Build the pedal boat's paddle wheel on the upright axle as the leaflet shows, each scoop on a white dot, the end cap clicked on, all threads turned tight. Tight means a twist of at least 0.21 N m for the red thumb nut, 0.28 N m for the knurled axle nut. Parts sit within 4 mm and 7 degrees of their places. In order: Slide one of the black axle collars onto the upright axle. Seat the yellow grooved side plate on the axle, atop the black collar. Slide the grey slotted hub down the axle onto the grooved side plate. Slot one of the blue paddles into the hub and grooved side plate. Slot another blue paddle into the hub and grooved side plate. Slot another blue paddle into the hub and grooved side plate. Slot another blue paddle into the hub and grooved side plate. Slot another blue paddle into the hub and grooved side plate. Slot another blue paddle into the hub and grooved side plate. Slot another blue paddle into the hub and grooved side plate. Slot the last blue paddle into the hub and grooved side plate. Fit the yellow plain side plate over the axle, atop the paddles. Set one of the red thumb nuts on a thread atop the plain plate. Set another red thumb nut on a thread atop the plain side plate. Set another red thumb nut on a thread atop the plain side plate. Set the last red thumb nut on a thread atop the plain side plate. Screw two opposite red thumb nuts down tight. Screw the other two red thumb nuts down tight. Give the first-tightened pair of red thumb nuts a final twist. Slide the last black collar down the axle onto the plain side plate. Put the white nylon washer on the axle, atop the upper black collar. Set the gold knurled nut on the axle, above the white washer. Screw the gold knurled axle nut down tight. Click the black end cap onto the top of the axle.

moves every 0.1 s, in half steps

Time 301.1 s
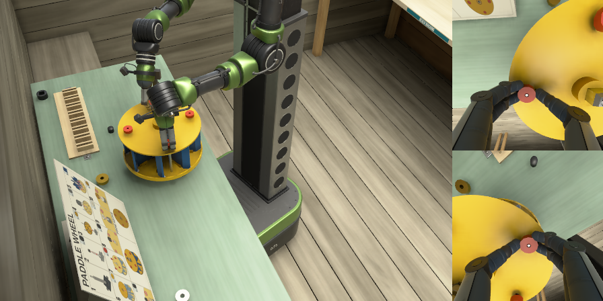C545 R434761561500600500514500599019t500481644i512515645m488519647e466706660 L452761515500600500476500597020t500520645i512484646m488482647e524707552

Rt500498500i500503500m500502500 Lt500502500i500498500m500497500
R504498500t500497500i500504500m500503500 Lt500503500i500497500m500496500
Lt500505500i500492500m500494500
Ri500502500 Lt500506500i500491500
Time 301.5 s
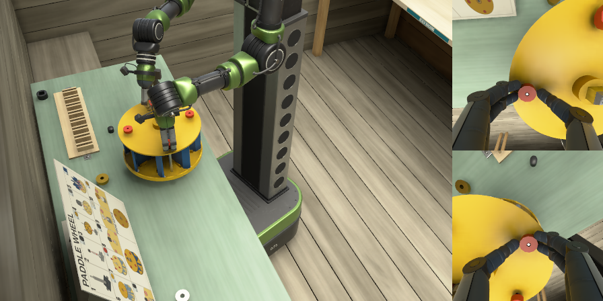C545 R434761561500600500515500599025t500478644i512519645m488522647e466706660 L452761515500600500476500597030t500525645i512479646m488477647e524707552

Rt500500499 Lt500503500i500492500
Rt500501500 Li500496500m500498500
Li500499500
R501498502t500493501i500509500m500507500 L501498502500484500500
